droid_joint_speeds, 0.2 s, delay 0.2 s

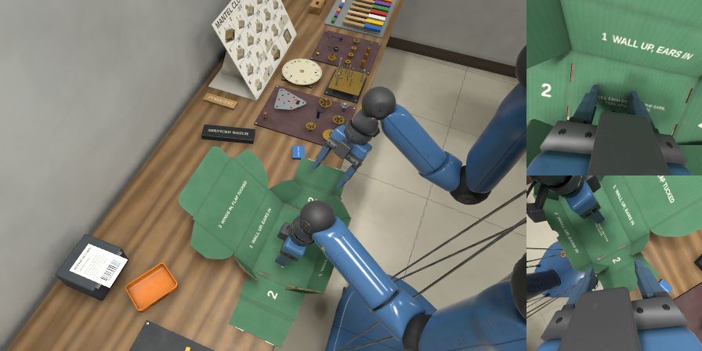R joints 2 -7 136 24 -110 -61, 402 -142 973, 28 37 -89, 92 -35 15, 71. L joints -29 1 105 -7 -92 26, 450 42 838, 27 -1 -96, -3 -100 0, 55. Torso joints 701. Base. Camera 350 492 1806, 20 -55 -81, -93 -36 1

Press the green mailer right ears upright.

[-0.31, 0.06, -0.22, -0.35, 0.00, -0.49, 0.01, 0.00, 0.00, 0.00, 0.00, 0.00, 0.00, 0.41, 0.000, 0.000, 0.000, 0.00]
